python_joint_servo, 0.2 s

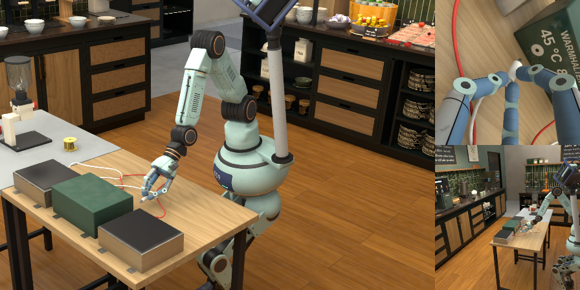R joints -26 20 126 16 -24 50, 493 241 851, 69 27 -67, 59 -74 31, 10, tips 0 -7 146, 18 10 147, -5 10 145. Torso joints 166. Base. Camera 1229 1795 1796, -50 -77 -40, -85 53 4
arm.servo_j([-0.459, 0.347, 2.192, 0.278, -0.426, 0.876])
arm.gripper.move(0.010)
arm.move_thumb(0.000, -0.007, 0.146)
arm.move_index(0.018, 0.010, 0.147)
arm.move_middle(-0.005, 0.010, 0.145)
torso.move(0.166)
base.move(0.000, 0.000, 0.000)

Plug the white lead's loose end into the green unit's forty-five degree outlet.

arm.servo_j([-0.506, 0.383, 2.146, 0.589, -0.470, 0.701])
arm.gripper.move(0.000)
arm.move_thumb(0.000, 0.000, 0.141)
arm.move_middle(0.001, 0.000, 0.140)
